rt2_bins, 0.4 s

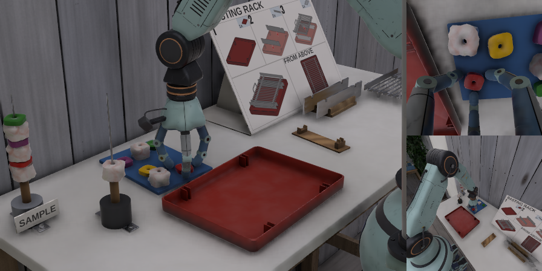R 453 109 24, 0 0 -100, 77 -64 -1, 46, tips 0 -31 147, 27 15 147, -27 15 147. Base. Camera -360 940 618, 61 -67 -41, -74 -67 -1

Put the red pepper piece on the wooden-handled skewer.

0 128 128 128 128 128 128 185 128 130 127 126 127 127 130 127 127 128 128 128
